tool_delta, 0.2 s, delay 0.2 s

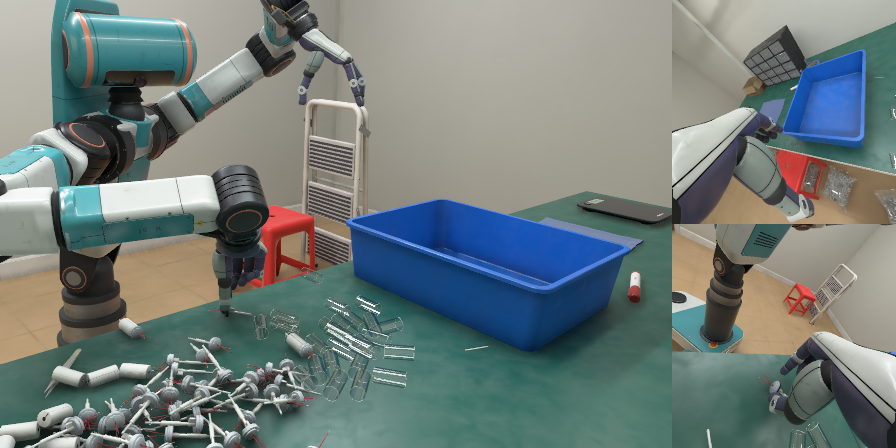R -163 382 821, -9 100 -1, -7 0 100, 13, tips 15 25 122, 15 70 123, 6 36 87, -9 32 79, -18 32 70. L -5 91 1139, 0 100 0, -100 0 6, 93, tips 15 10 122, 21 -103 119, 4 -105 123, -13 -106 119, -28 -102 98. Camera 413, 1 29 96, 100 -3 0

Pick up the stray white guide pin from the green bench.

R499500516500500500501t500500500i500500500m500500500r500499499l500499500 L500500500
